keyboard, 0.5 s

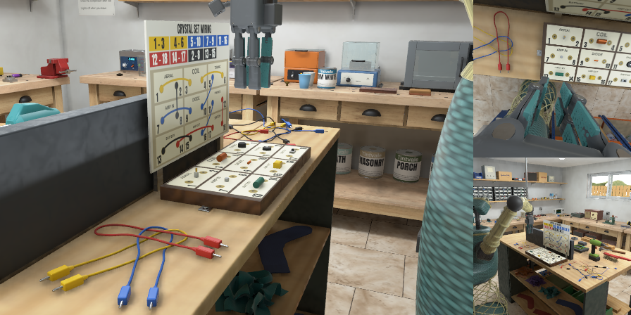R 31 89 850, 0 100 0, 53 0 85, 24. Base. Camera 1219, 0 27 96, 100 -2 0

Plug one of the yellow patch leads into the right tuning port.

> s1 B 0 0 -4.1
